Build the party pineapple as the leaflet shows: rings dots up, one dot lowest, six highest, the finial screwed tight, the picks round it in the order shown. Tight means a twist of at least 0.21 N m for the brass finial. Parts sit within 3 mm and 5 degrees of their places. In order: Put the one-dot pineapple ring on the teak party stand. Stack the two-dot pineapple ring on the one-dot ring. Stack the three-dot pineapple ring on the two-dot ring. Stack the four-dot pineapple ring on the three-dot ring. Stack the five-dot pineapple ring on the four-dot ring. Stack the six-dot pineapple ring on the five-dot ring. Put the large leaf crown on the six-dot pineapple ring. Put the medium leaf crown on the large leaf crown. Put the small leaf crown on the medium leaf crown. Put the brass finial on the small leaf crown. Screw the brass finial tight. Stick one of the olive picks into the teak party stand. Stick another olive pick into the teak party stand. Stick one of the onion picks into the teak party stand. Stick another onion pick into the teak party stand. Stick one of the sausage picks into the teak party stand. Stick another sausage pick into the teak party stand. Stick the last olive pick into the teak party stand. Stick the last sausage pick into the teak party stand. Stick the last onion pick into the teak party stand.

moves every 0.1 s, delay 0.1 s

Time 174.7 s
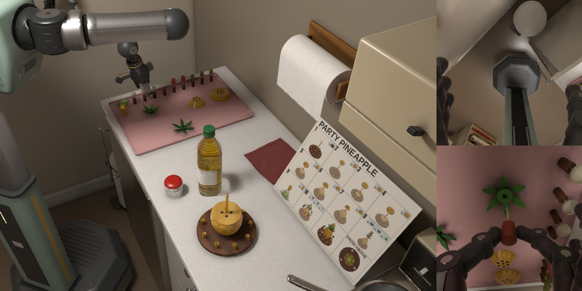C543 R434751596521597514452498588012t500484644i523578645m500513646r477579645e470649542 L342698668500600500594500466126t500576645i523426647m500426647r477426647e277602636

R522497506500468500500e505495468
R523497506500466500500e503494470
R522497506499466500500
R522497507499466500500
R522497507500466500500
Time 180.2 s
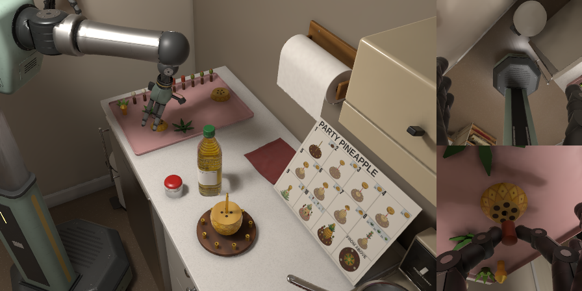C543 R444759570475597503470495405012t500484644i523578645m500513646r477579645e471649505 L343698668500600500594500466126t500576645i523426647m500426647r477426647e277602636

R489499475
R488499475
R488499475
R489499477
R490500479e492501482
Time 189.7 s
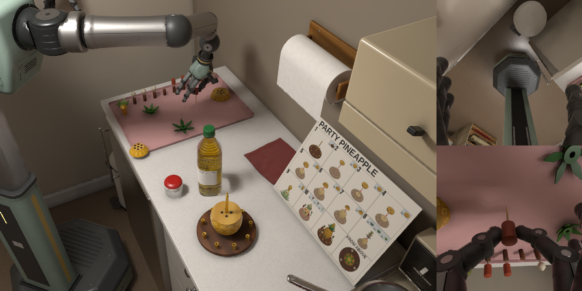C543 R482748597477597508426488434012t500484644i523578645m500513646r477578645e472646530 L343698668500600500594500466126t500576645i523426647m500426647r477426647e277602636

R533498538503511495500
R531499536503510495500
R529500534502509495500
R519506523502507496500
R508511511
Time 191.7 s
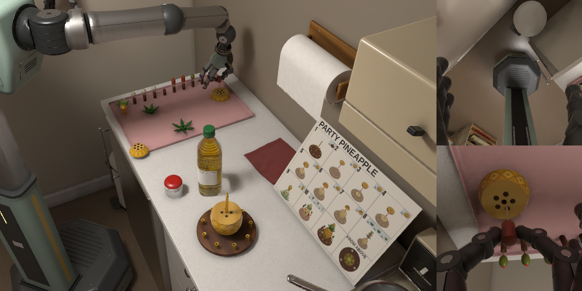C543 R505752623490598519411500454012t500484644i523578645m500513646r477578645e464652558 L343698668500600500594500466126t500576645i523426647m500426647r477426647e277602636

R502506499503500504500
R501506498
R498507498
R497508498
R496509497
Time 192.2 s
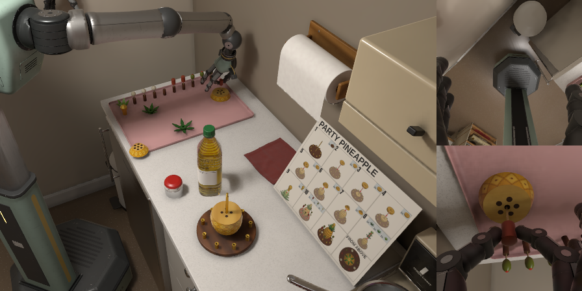C543 R507756623483596522412495454012t500484644i523578645m500513646r477578645e460658563 L343698668500600500594500466126t500576645i523426647m500426647r477426647e277602636

R494506496
R491501495
R486499491
R480498487
R477497485
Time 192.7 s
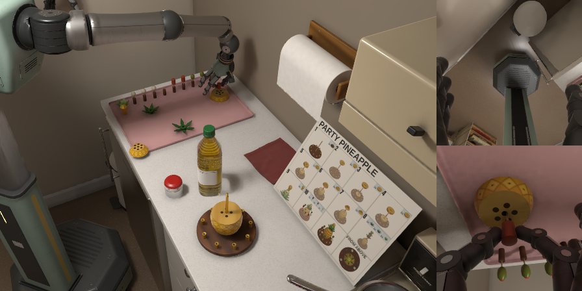C543 R504759622484596522411496454012t500484644i523578645m500513646r477578645e463658557 L343698668500600500594500466126t500576645i523426647m500426647r477426647e277602636

R476497485
R475498486
R474499486
R475499485
R476498485500499501500
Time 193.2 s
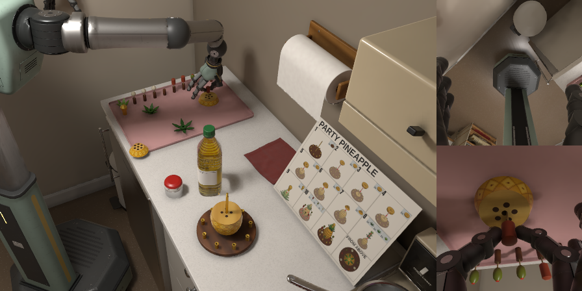C543 R493759615484596522411496454012t500484644i523578645m500513646r477578645e470654538 L343698668500600500594500466126t500576645i523426647m500426647r477426647e277602636

R476499485
R476499485
R475499485
R476498486
R476499485
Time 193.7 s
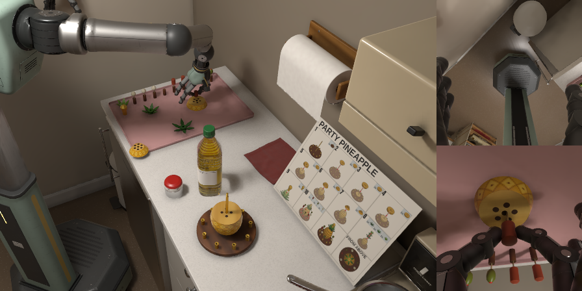C543 R481759607483596522412496453012t500484644i523578645m500513646r477578645e472653526 L343698668500600500594500466126t500576645i523426647m500426647r477426647e277602636

R475499485
R475499485
R477499486
R486499491
hold
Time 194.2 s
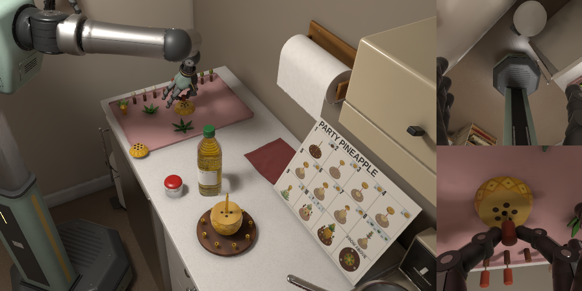C543 R467759599483596522412495453012t500484644i523578645m500513646r477578645e472652517 L343698668500600500594500466126t500576645i523426647m500426647r477426647e277602636

hold
hold
hold
hold
R499499499
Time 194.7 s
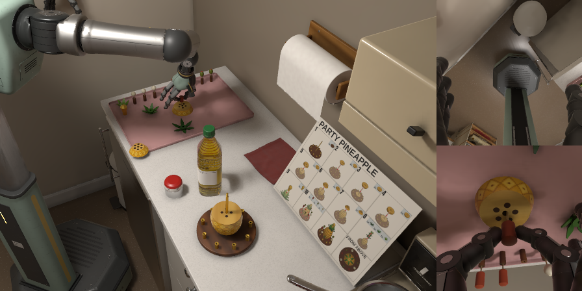C543 R466759598483596522412495453012t500484644i523578645m500513646r477578645e472652516 L343698668500600500594500466126t500576645i523426647m500426647r477426647e277603636

hold
R499499499
R499499499500500499500
hold
R497498498
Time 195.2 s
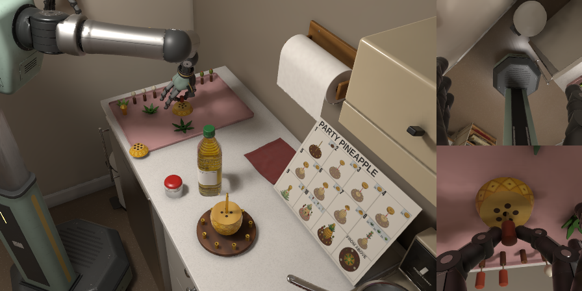C543 R467759598484596522412496453012t500484644i523578645m500513646r477578645e472652516 L343698668500600500594500466126t500576645i523426647m500426647r477426647e277602636

R490498493
R482499486
R479499481
R479499480
R481499481
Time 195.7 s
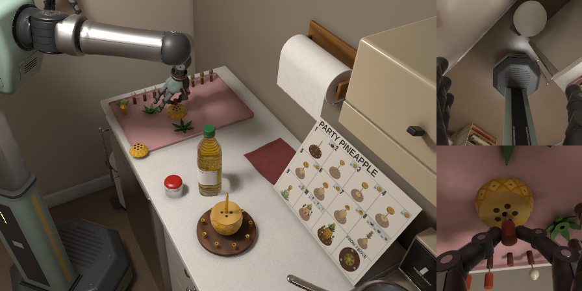C543 R460759592484596522412496453012t500484644i523578645m500513646r477578645e472651511 L343698668500600500594500466126t500576645i523426647m500426647r477426647e277602636

R481499479
R481499479
R481499479
R481499480
R480499480
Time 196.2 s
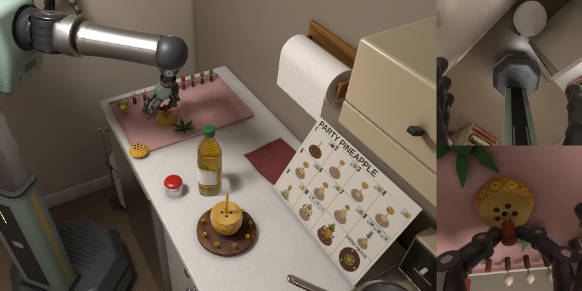C543 R450759581484596522412496453012t500484644i523578645m500513646r477578645e470650502 L343698668500600500594500466126t500576645i523426647m500426647r477426647e277603636

R479499482
R478500482
R477500483
R478499483
R480499485
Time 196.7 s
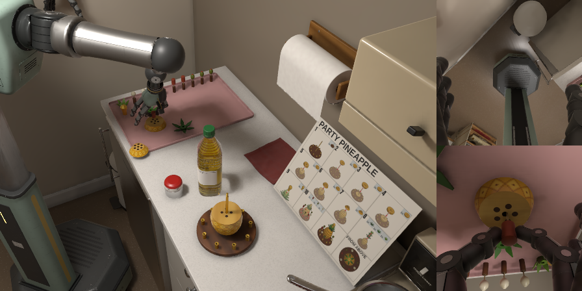C543 R440759572484596522412496453012t500484644i523578645m500513646r477578645e469648496 L342698668500600500594500466126t500576645i523426647m500426647r477426647e277603636

R483499487
R487499490
R490499493
R493498495
R495496497
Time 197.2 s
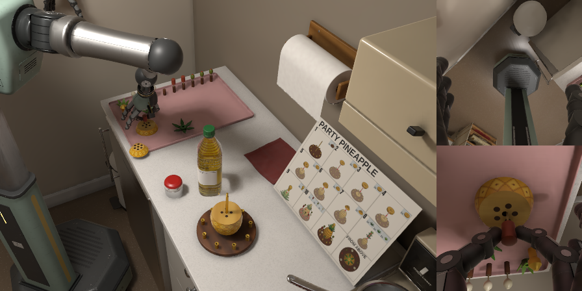C543 R432759566484596522412496453012t500484644i523578645m500513646r477578645e468647492 L343698668500600500594500466126t500576645i523426647m500426647r477426647e277603636

R497491498
R499486499
R500484500
R499484500
R498490499
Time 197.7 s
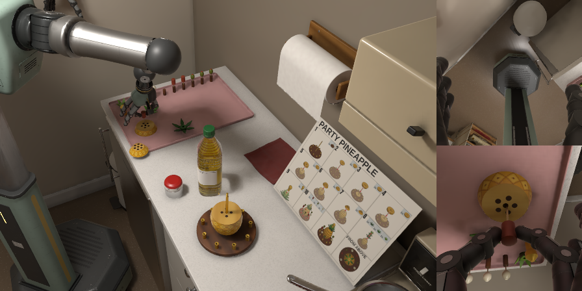C543 R432753566484596522412496453012t500484644i523578645m500513646r477578645e467645490 L343698668500600500594500466126t500576645i523426647m500426647r477426647e277603636

R499496500
hold
hold
R500505500
R500511501
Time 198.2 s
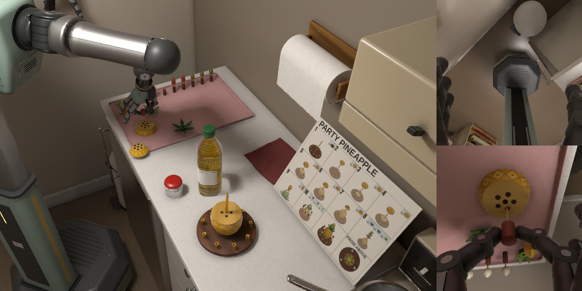C543 R432752566483596522412496453012t500484644i523578645m500513646r477578645e466645489 L343698668500600500594500466126t500576645i523426647m500426647r477426647e278603636

R500512501
R500510500499500501500
R501509500499500502500
R501509501498500504500
R503507501496500508500
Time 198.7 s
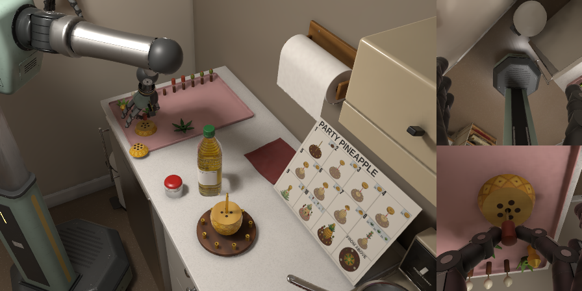C543 R433758567481596521412493453012t500484644i523578645m500513646r477578645e468646492 L343698668500600500594500466126t500576645i523426647m500426647r477426647e277603636

R505503502494500511500
R508502504492500515500
R509502505491500518500
R509502505490500520500
R510502505489499520500e506511539
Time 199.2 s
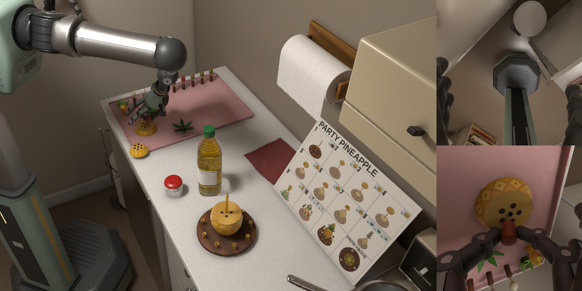C543 R436760568456589508418463456012t500484644i523578645m500513646r477578645e470650500 L343698668500600500594500466126t500576645i523426647m500426647r477426647e277603636

R510500506489499520500e504512544
R511499506489500520500e501514547
R509500504490500519500e500518551
R506501503491500517500e495517550
R494501497494500511500
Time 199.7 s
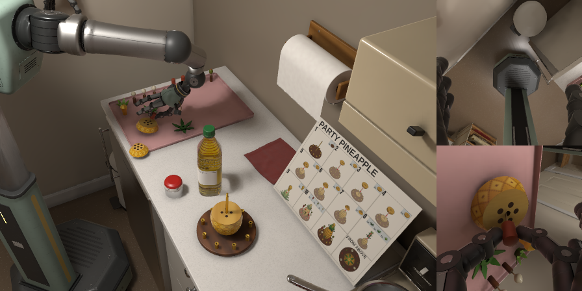C543 R442760571426567492438429467011t500485644i523578645m500514646r477578645e471657522 L342698668500600500594500466126t500576645i523426647m500426647r477426647e277602636

R482500491497500504500
R477500486
R477500486
R478500487
R479500489
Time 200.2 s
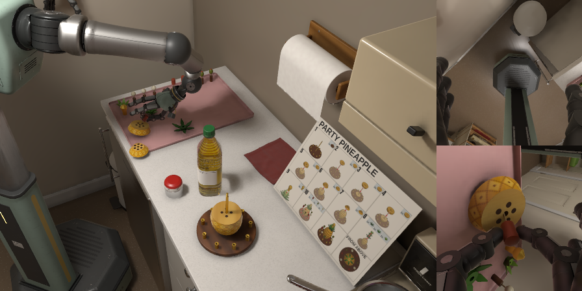C543 R433760567422562490443424470011t500485643i523578645m500514646r477578645e471659524 L342698668500600500594500466126t500576645i523426647m500426647r477426647e277602636

R480500490500500500500
R481499490501500499500
R486498493502500497500
R493498496502500496500
R496497498502500495500t500508498m500479490
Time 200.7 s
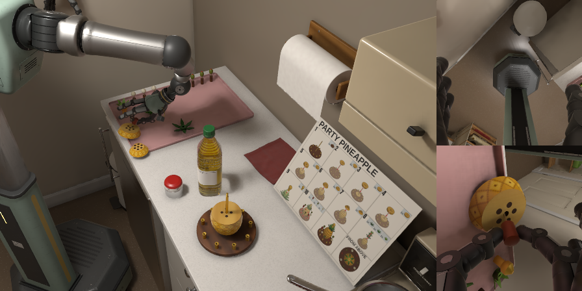C543 R425760563424565491441426468012t500485643i523578645m500514647r477578645e471657516 L343698668500600500594500466126t500576645i523426647m500426647r477426647e277602636

R497497499503500495500
R497497499503500495500
R497497498503500495500
R497497498503500495500t500511496m500481491
R497497498503500495500
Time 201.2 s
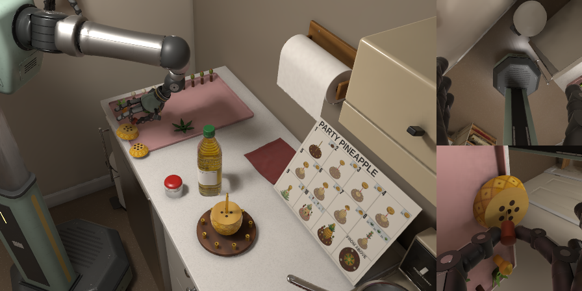C543 R424759562431572494434434465012t500483645i523578645m500512646r477578645e471654510 L343698668500600500594500466126t500576645i523426647m500426647r477426647e277602636

R497497498502500495500
R497497498502500495500
R497497499503500495500
R497495499503500495500
R500488500503500494500
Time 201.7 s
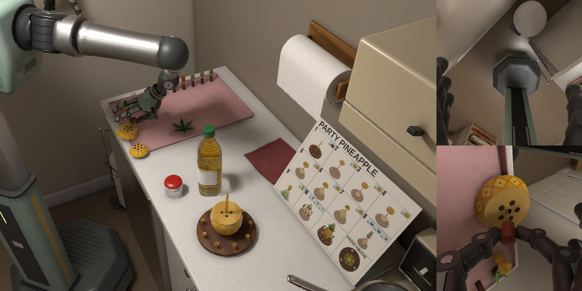C543 R423758562438578498428442462012t500483645i523578645m500513646r477578645e471652505 L343698668500600500594500466126t500576645i523426647m500426647r477426647e277602636

R503482501504500493500
R503480502504500493500
R502482501502500495500
R501489501501500497500
R500496500
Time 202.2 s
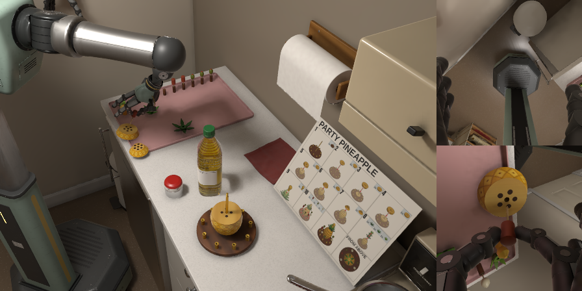C543 R425749563447585503422452459012t500483645i523578645m500513646r477578645e469648497 L342698668500600500594500466126t500576645i523426647m500426647r477426647e277602636

hold
hold
R502499510501507498500
R505498523501515495500
R508497534501522492500
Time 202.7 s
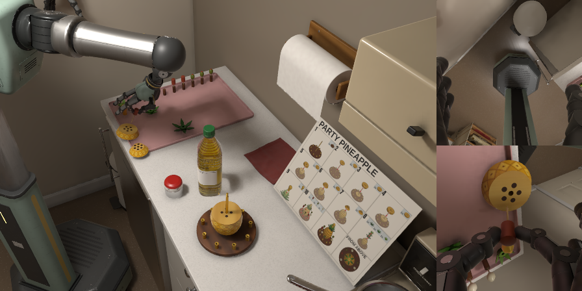C543 R426749566449586507418455464012t500483645i523578645m500513646r477578645e469647497 L343698668500600500594500466126t500576645i523426647m500426647r477426647e277603636

R511496543501528489500
R513496548501531488500
R512496549500530489500
R513496551499531489500
R513497551498531488500e506508552
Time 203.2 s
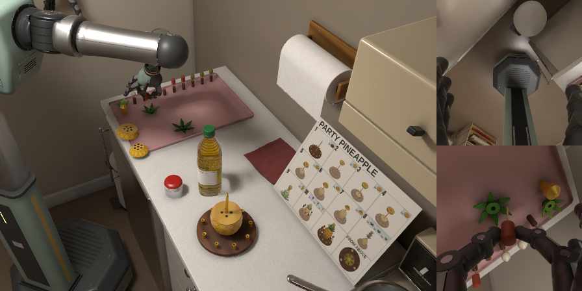C543 R433748591476593527405473512012t500483645i523578645m500513646r477578645e471649504 L342698668500600500594500466126t500576645i523426647m500426647r477426647e277602636

R513497551497532488500t500512495m500483492
R513496551496531489500
R512497548495530490500
R511497545495528490500
R506504531496519493500
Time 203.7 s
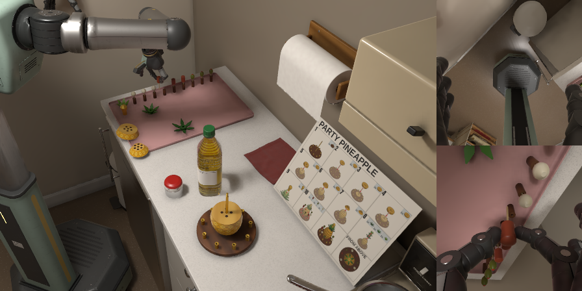C543 R442747619511597524424493564012t500483645i523578645m500513646r477578645e470654537 L343698668500600500594500466126t500576645i523426647m500426647r477426647e277602636

R502510515498510496500
R501508503499504498500
R500502498500501499500
hold
hold
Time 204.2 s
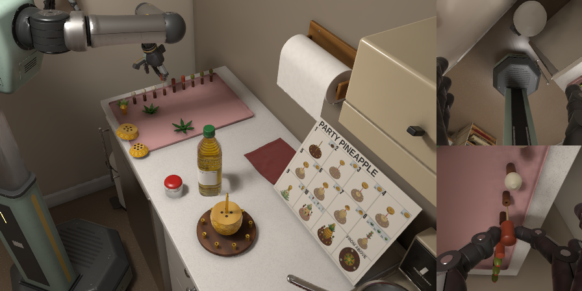C543 R444750625519596519433499574012t500483645i523578645m500513646r477578645e466656552 L342698668500600500594500466126t500576645i523426647m500426647r477426647e277602636

R499501500
R499502500
R500502499
R500501499
R499501498
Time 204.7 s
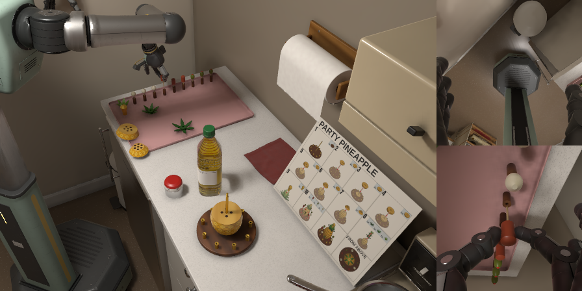C543 R444751625519596519433499574012t500483645i523578645m500513646r477578645e466657552 L342698668500600500594500466126t500576645i523426647m500426647r477426647e277602636

hold
R498501499
R499503500e499498504
R499505499
R499505500
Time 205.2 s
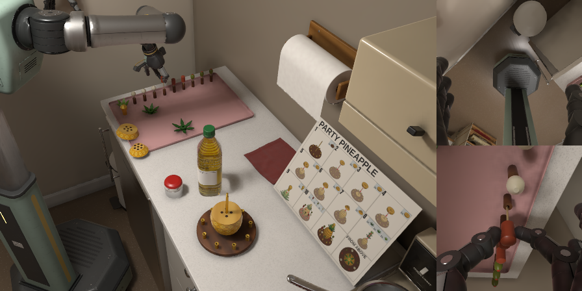C543 R444753625519596519433499574012t500483645i523578645m500513646r477578645e465657552 L342698668500600500594500466126t500576645i523426647m500426647r477426647e277602636

R499508499
R499511499
R499512499
R499511499
hold
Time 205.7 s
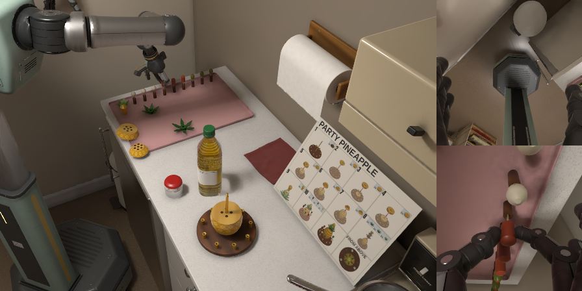C543 R444759625519596519433499574012t500483645i523578645m500513646r477578645e465659553 L342698668500600500594500466126t500576645i523426647m500426647r477426647e277602636

hold
hold
hold
Rt500509497m500487495
Rt500503499m500495498
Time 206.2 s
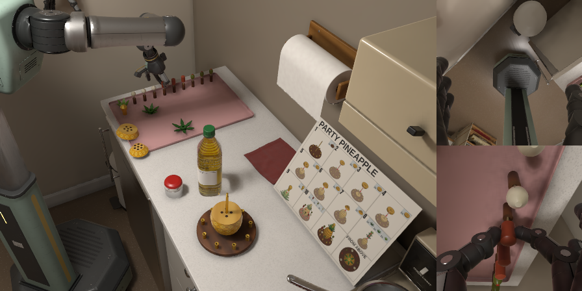C543 R444760625519596519433499574013t500483645i523578645m500514646r477578645e465660553 L342698668500600500594500466126t500576645i523426647m500426647r477426647e277602636

Rt500499500m500501500
R499500499
Rt500499500
Rt500499500m500500499
Rt500497500m500502500
Rt500493500i500508496m500507500r500508496
Rt500494500i500514492m500508500r500516491
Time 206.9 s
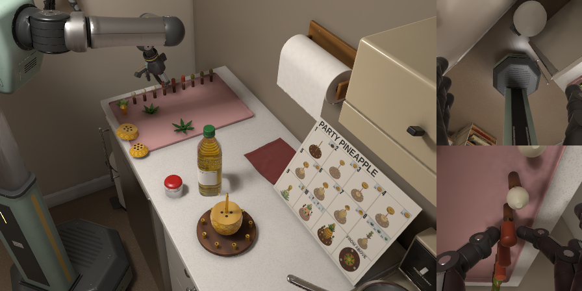C543 R444760625519596519433499574018t500480645i523578645m500516646r477578645e465660553 L342698668500600500594500466126t500576645i523426647m500426647r477426647e277602636

Rt500497500i500514492m500505500r500517490
R498497499i500513492r500515490
R497491496i500510493r500510492
R497484491i500508494r500507494
R495480483i500506495
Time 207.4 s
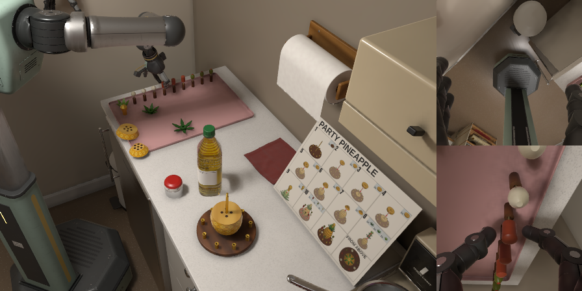C543 R443758624519596519433499574028t500476645i523597634m500522646r477599632e465659553 L342698668500600500594500466126t500576645i523426647m500426647r477426647e277602636

R492479475
R491481471i500503498
R491485471r500501499
R493490478
R495493485
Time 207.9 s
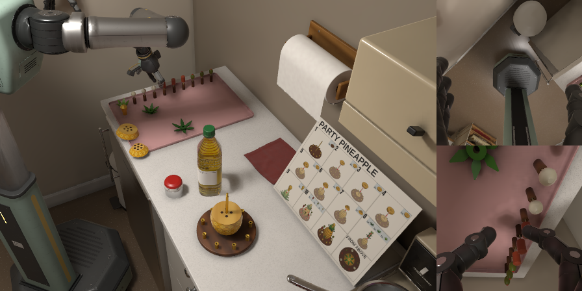C543 R440749611519596519433499574028t500476645i523603629m500522646r477602629e469655543 L342698668500600500594500466126t500576645i523426647m500426647r477426647e277602636

R497496492
hold
hold
hold
hold
Rt500493503i500496504m500508503r500496504
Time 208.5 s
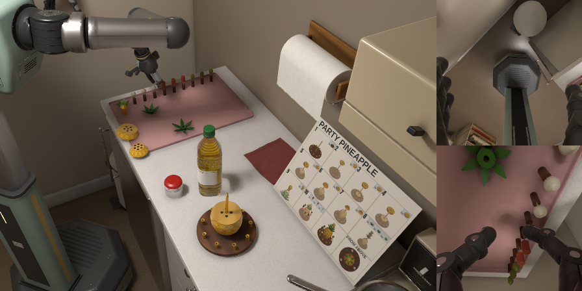C543 R439748608519596519433499574028t500476645i523603629m500522646r477602629e469655541 L343698668500600500594500466126t500576645i523426647m500426647r477426647e277602636

Rt500476505i500487509m500524505r500487510
Rt500462503i500482513m500536503r500478515
Rt500459499i500477514m500542498r500476514
Rt500470496i500482509m500530496
Rm500517496r500491504
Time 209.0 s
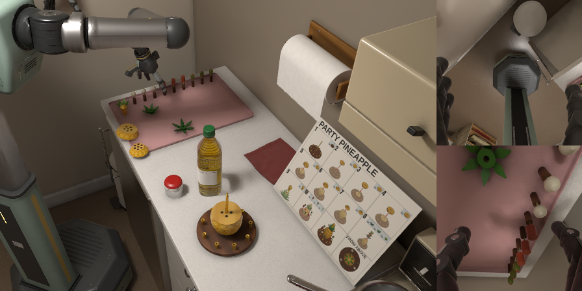C543 R439748608519596519433499574107t500439649i523582644m500564650r477580644e469655541 L343698668500600500594500466126t500576645i523426647m500426647r477426647e277602636

Rt500488496
hold
Rt500496498
B494497500
B483491500
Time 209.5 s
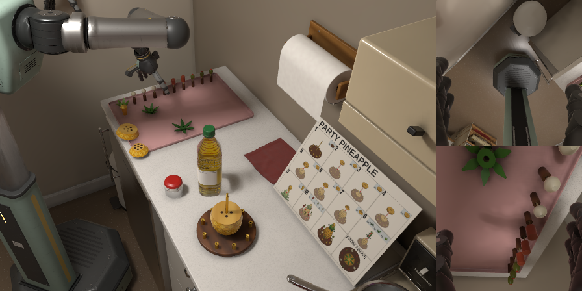C543 R439748608519596519433499574126t500425645i523574647m500574647r477575646e469655541 L343698668500600500594500466126t500576645i523426647m500426647r477426647e277602636

B470484500
B460478500
B453474500
B448472500
B445470500
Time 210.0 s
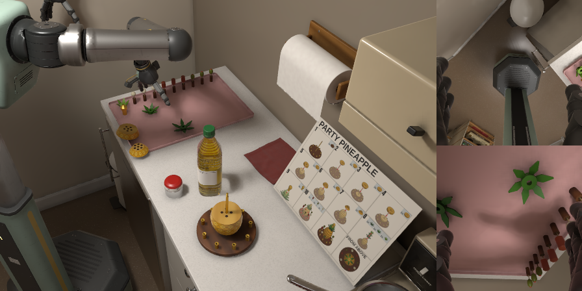C543 R443747586519596519433499574126t500425645i523574647m500574647r477575646e473655522 L346698645500600500594500466126t500576645i523426647m500426647r477426647e279602618

B448472500
B451473500
B459478500
B467483500
B478489500
